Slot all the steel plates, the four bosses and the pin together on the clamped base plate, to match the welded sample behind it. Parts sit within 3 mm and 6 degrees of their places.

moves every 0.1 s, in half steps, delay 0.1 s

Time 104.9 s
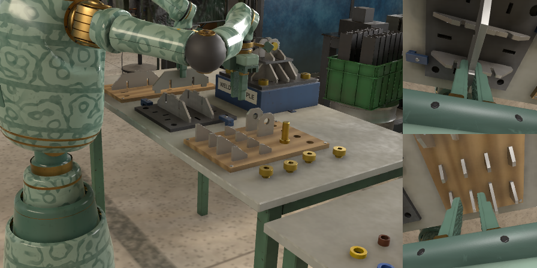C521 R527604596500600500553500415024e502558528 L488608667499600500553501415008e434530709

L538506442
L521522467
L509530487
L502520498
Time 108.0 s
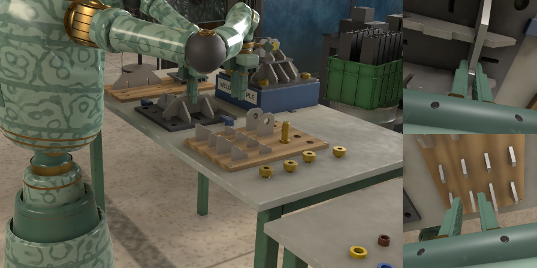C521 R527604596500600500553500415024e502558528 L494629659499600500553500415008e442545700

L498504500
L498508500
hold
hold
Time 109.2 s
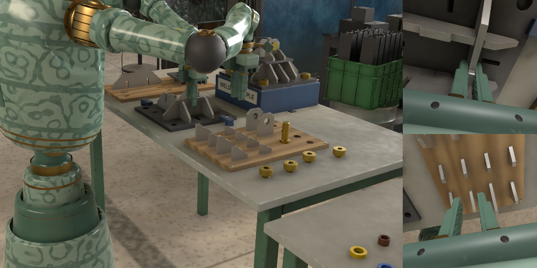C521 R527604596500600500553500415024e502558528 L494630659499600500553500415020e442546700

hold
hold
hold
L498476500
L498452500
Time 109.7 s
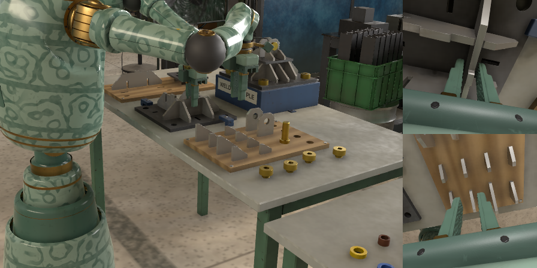C521 R527604596500600500553500415024e502558528 L494629659499600500553500415020e442545700

L496442501
L493450507
L482464527e481464527
L466478548
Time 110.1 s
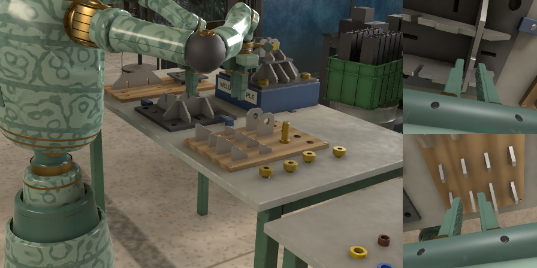C521 R527604596500600500553500415024e502558528 L492618661500600500553500415020e439537703

L451488574
L439492592500500500503
L433496603
L431496605
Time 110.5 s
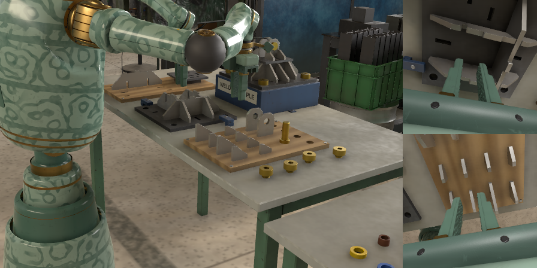C521 R527604596500600500553500415024e502558528 L480617679500600500553500415023e428533720

L431496603
L431494603
L433494603
L433496603
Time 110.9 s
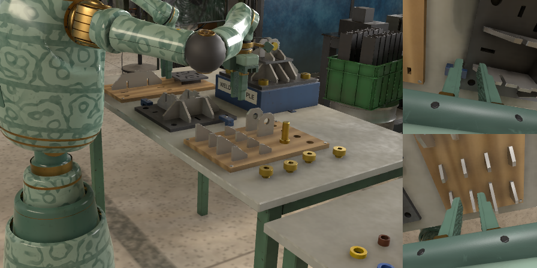C521 R527604596500600500553500415024e502558528 L466616700500600499553499415023e409533735

L431496605
L431496605
L433496603
L433496603
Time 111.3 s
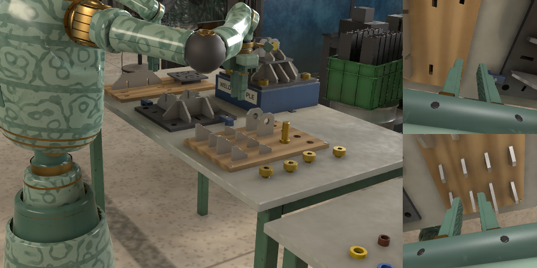C521 R527604596500600500553500415024e502558528 L452615722500600499553499415023e388535744

L436494600
L439496594
L451502574e444508505
L465512552
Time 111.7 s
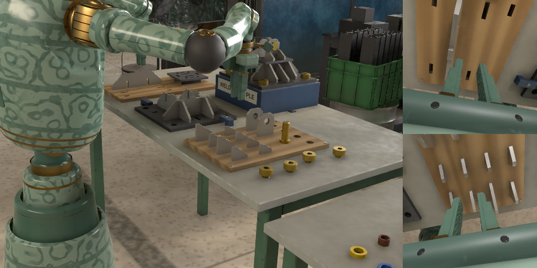C521 R527604596500600500553500415024e502558528 L439615741500600499553499415023e371538747

L482522529
L493528513
L497520504502500500500
hold
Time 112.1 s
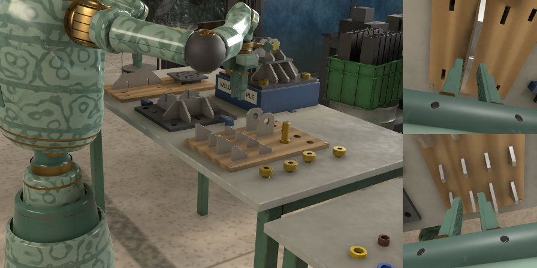C521 R527604596500600500553500415024e502558528 L437619745499600500553500415023e369540747

hold
hold
L500520498
L500542498
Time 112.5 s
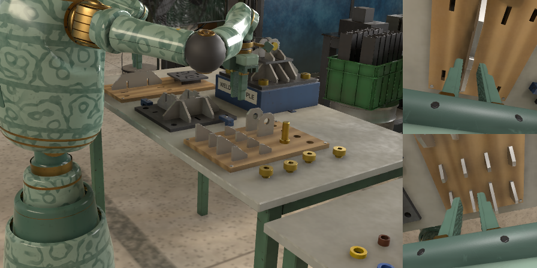C521 R527604596500600500553500415024e502558528 L437621744499600500553500415023e370541747

L498552498
L498546498
L498526498
L500508498
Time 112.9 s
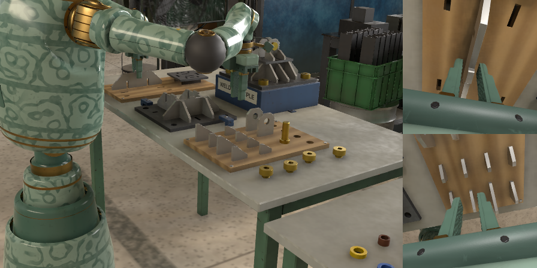C521 R527604596500600500553500415024e502558528 L437630744499600500553501415023e372545747

L500500500
L500500500500500500477
hold
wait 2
L498498500
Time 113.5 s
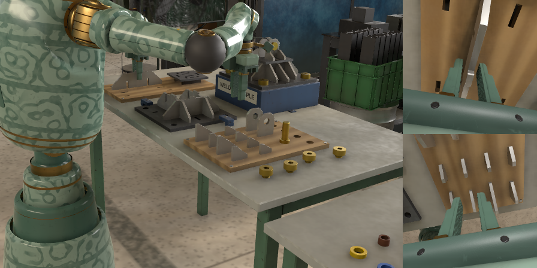C521 R527604596500600500553500415024e502558528 L437630744499600500553501415023e372545747

hold
hold
hold
hold
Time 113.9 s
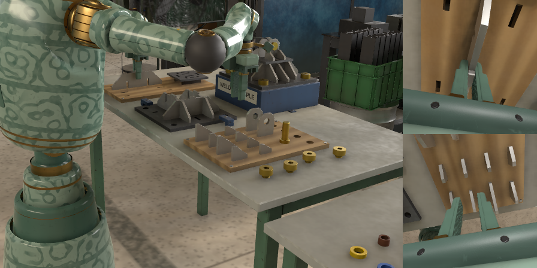C521 R527604596500600500553500415024e502558528 L437630744499600500553501415008e372545747

hold
L500480498
L501462494e488494500
L512452480e498494500
L526456458e521486498
L546464432
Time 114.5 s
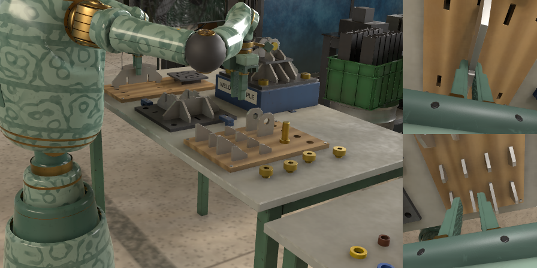C521 R527604596500600500553500415024e502558528 L438624742499600500553501415008e373543747

L561470408
L567474397
L569472395
L568472393
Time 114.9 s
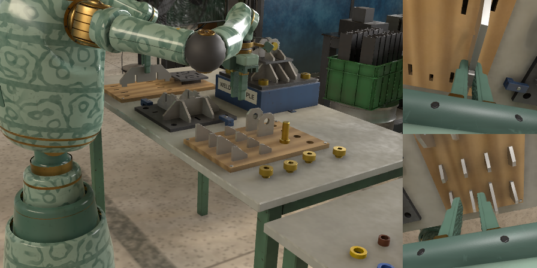C521 R527604596500600500553500415024e502558528 L452619723499600500553501415008e390538744

L568474393
L570474393
L570474393
L569472395
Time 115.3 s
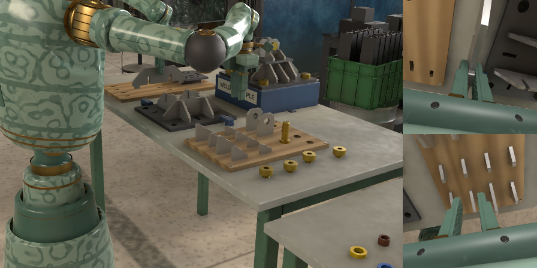C521 R527604596500600500553500415024e502558528 L466614701499600500553501415008e411534734

L565474398
L553480415
L541490437
L525506466
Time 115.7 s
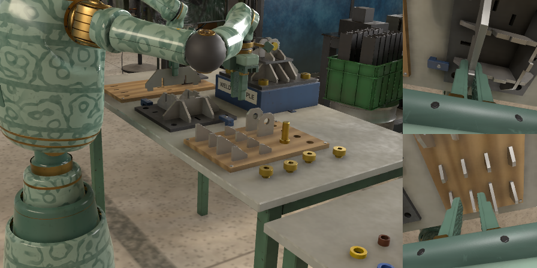C521 R527604596500600500553500415024e502558528 L479611681499600500553501415008e426532721

L511518484
L503514496
hold
hold
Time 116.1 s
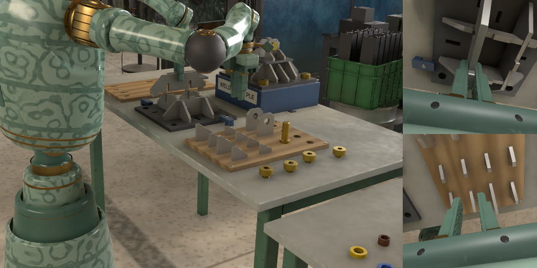C521 R527604596500600500553500415024e502558528 L482614678499600500553501415008e428535719

hold
L496498499
L496502499
L496506499
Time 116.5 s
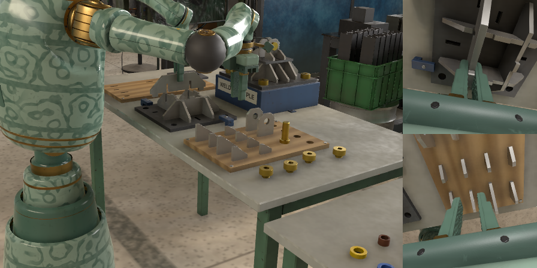C521 R527604596500600500553500415024e502558528 L482615678499600500553500415008e428535719

L498510500e502502498
L500522500e507510495
L500532500e507518497
L498530500
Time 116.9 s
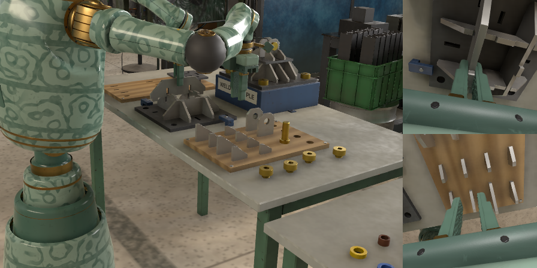C521 R527604596500600500553500415024e502558528 L482620678499600500553501415008e429538719

L496524499
L498522500
L498522500
L498516500
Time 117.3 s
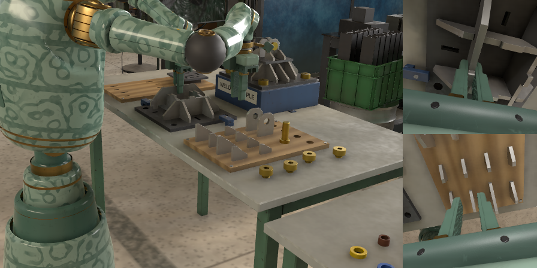C521 R527604596500600500553500415024e502558528 L481627678499600500553501415008e430542719

L498506500
L498500498
L500498498
hold
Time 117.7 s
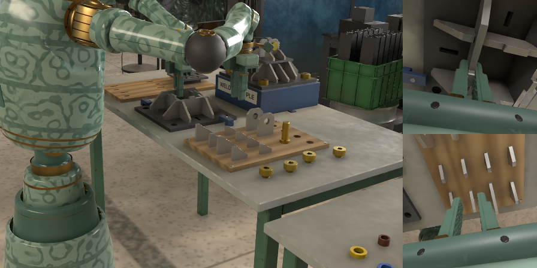C521 R527604596500600500553500415024e502558528 L482628678499600500553501415008e431543718

L498496502
L498496500
L498498500
L498504500
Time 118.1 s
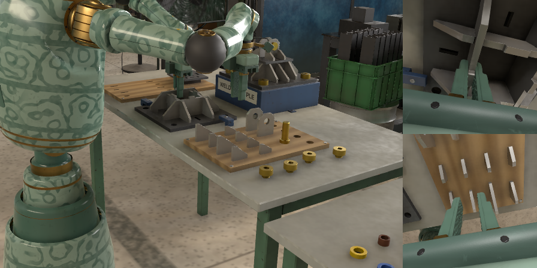C521 R527604596500600500553500415024e502558528 L481629678499600500553501415008e431543718

L498508500
hold
hold
hold
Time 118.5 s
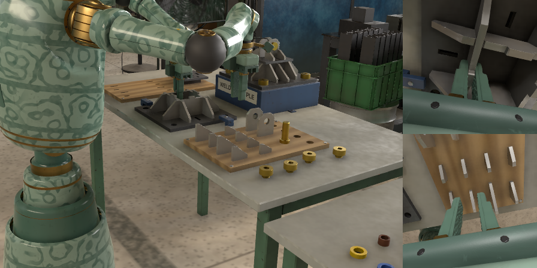C521 R527604596500600500553500415024e502558528 L481631678499600500553501415008e431544718

L500498500500500500512
hold
L498498500
hold
hold
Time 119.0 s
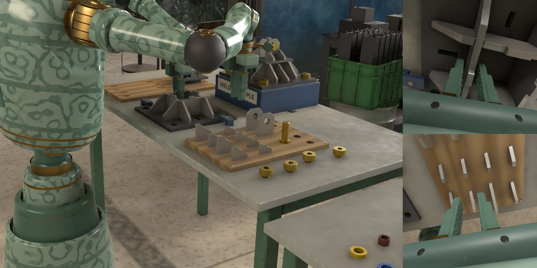C521 R527604596500600500553500415024e502558528 L481630678499600500553501415020e431544718

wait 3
R496500499 L500496500
R483512491 L500474500
R467528481 L498448500
R448544472 L495424503
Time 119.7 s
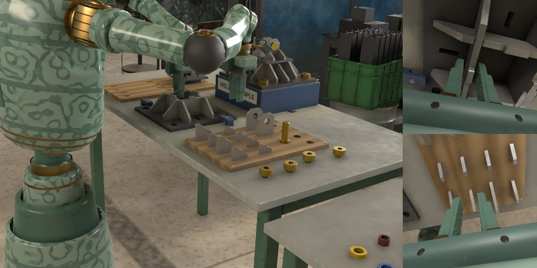C521 R524607594500600500553500415024e500559526 L481625678499600500553501415020e430541719

R434556465 L489414512
R435560465 L478420530
R448556474 L464436550
R469548484498502500500 L449454574
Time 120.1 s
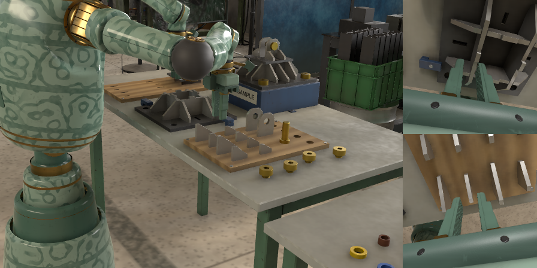C521 R511619588500600501553500415024e494560517 L477609684500600500553500415020e422531724

R487540493 L437468594
R498522500500500500500 L429480602
L426488606
L424490605
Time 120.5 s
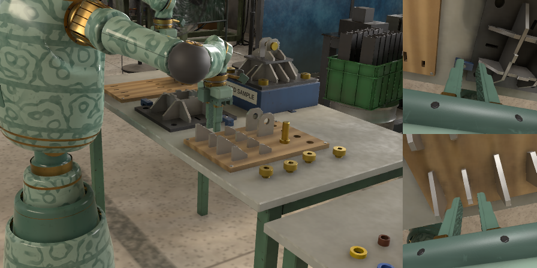C521 R510625587500600500553500415024e493562517 L463604704500600500553500415020e402529737

R498498500 L424490607
L426490608
L428490606
L433492595
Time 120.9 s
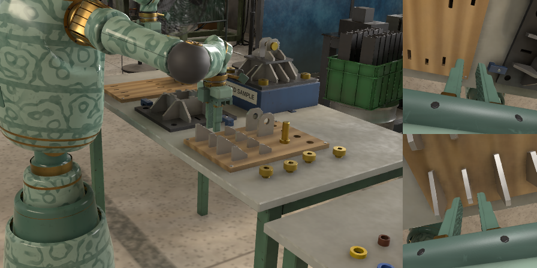C521 R510625587500600500553500415024e493562516 L448602726500600499553500415020e380532745

L444496581
L461508556
L477518534
L491516515
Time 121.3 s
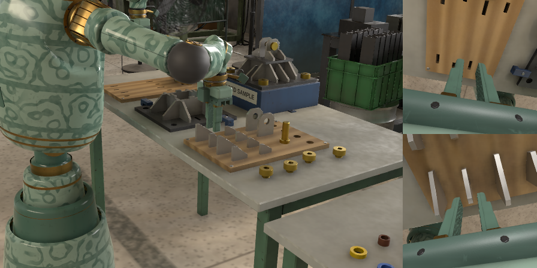C521 R509625587500600500553500415024e493562516 L439603738500600499553500415020e369536746

L497506504
hold
hold
R504520503502498500500
R507540505
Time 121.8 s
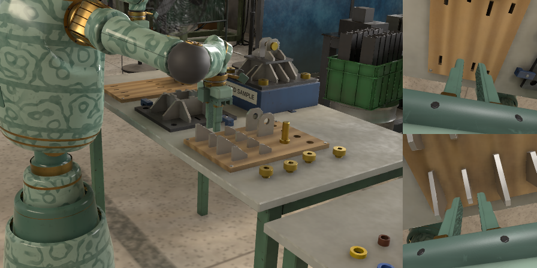C521 R510625587500600500553500415024e493562517 L439604739499600500553500415020e369537746

R506552503502498500500
R502548500
R498530500
hold
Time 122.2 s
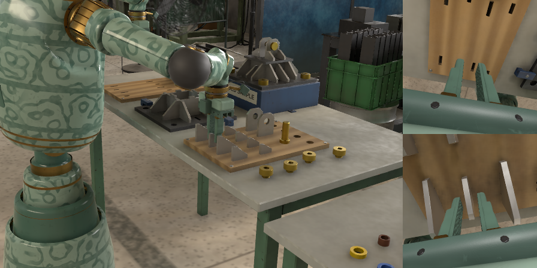C521 R511635588499600501554501416024e493566518 L439604739499600500553500415020e369537746

hold
R498500500500500498476
hold
R500500500500500500500
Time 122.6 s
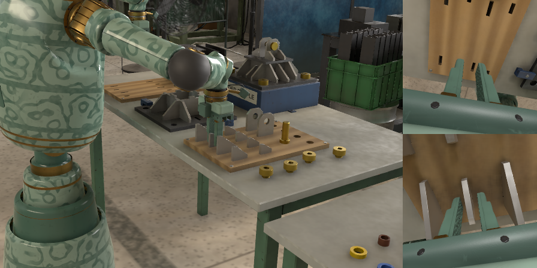C521 R510636588500600502554501416007e493566518 L439604739499600500553500415020e369537746

R500498500
hold
hold
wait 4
R500478500
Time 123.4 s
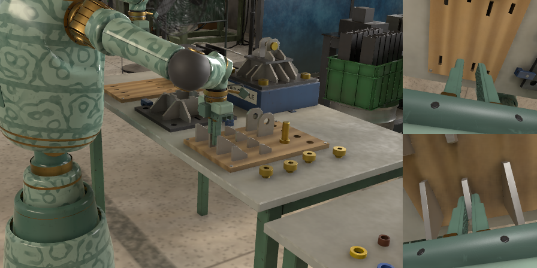C521 R511636588500600501554501416007e493566518 L439604739499600500553500415020e369537746

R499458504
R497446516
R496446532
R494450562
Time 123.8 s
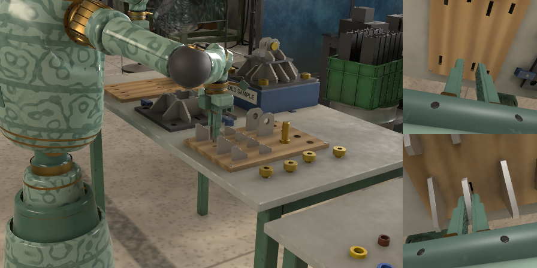C521 R510627590500600502554501416007e495564520 L439604739499600500553500415020e369537746

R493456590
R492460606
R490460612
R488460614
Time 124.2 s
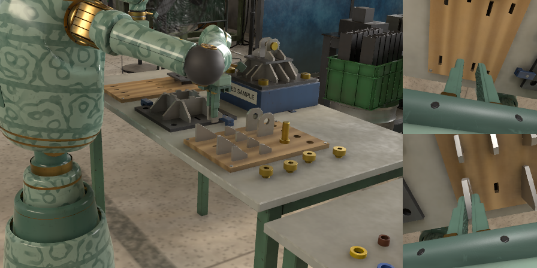C521 R509618609500600501554501416007e506566539 L439604739499600500553500415020e369537746

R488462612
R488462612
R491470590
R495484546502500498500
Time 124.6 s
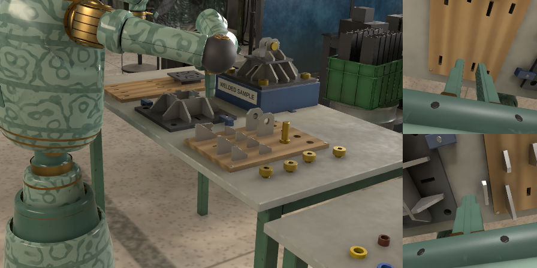C521 R506610632500600501554501416000e511563562 L439604739499600500553500415020e369537746

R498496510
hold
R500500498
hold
